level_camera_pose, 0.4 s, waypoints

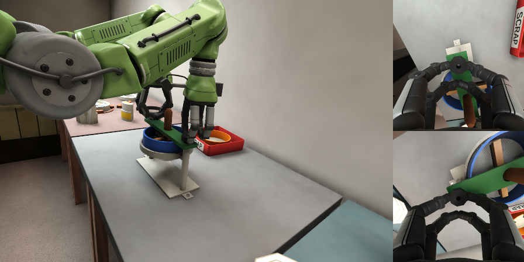R 17 192 485, 0 100 0, -27 0 96, 24, tips 17 -20 146, 18 20 146, -18 5 140, -18 -5 141. L -109 191 621, 0 100 0, 93 0 37, 24, tips 19 20 146, 18 -20 146, -18 -5 141, -18 5 140. Base. Camera 355, 4 34 94, 99 -11 0
R504548371500600500473500596024t500500500i500500500m500500500r500500500 L473548405500600500593500537024t500500500i500500500m500500500r500500500 B500500500

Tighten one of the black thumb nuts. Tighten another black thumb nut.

R504548372499600500461500592009t501533482i500456473m500473483r500527482 L473548406500600500587500549009t499467483i502545473m500527482r500473482
